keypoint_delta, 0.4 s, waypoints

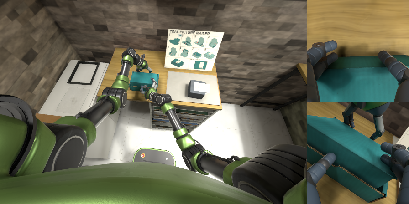R -45 717 520, -21 29 93, 85 -43 32, 77, tips 0 -48 146, 12 46 147, -12 47 147. L -72 756 673, 7 95 30, 97 0 -23, 70, tips 0 44 146, 12 -43 147, -12 -42 147. Base. Camera 815, 0 89 46, 100 0 0

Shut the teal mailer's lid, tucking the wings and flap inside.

R500501500515492506488507495t500506500i500495500m500495500 L500500499504500498495500500t500499500i500500500m500499500 B500500500
